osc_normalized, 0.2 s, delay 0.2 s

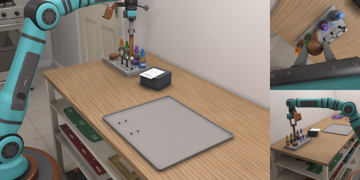R 782 393 210, 0 0 -100, -23 -97 0, 41. Base. Camera 275 -1255 680, 28 86 -44, 95 -30 0

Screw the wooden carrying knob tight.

[0.000, 0.000, 0.000, -0.002, 0.001, -0.622, 0.34, 0.000, 0.000, 0.000]
